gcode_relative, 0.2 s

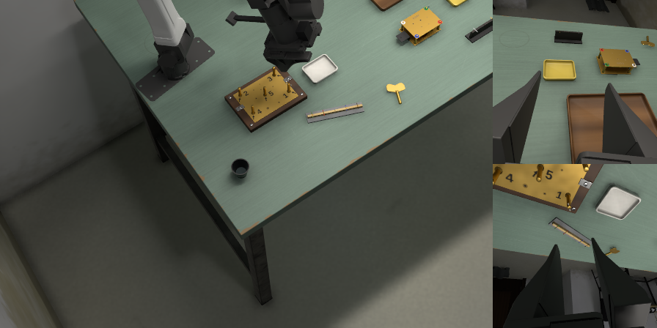R 295 -162 129, 31 17 -93, -45 89 1, 38. L 275 341 114, 89 -30 -34, -33 -94 -3, 75. Camera 926 -737 1352, -37 26 -89, 67 74 -7

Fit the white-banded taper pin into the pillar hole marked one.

M2
